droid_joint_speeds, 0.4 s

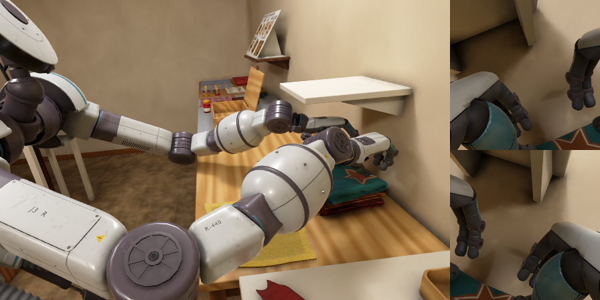R joints 108 29 -69 74 36 -35 52, 1063 -44 115, 45 31 -84, 86 11 50, 23, tips 22 36 153, 30 79 155, 6 79 154. L joints 91 19 -39 81 11 -56 49, 1049 70 116, 51 -20 -84, -86 -12 -50, 21, tips 22 -38 153, 30 -80 154, 5 -79 155. Torso joints 288. Base. Camera 609 -686 493, 5 92 -40, 99 -9 -7

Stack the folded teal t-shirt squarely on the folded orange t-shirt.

[-0.03, 0.01, 0.04, 0.01, -0.12, 0.08, 0.03, 0.87, 0.000, 0.003, 0.000, 0.000, -0.006, -0.001, 0.000, -0.007, 0.000, -0.02, 0.00, 0.01, 0.02, -0.12, 0.09, 0.03, 0.90, 0.000, -0.006, -0.002, 0.000, 0.001, -0.001, 0.000, 0.009, -0.001, 0.000, 0.000, 0.000, 0.000]
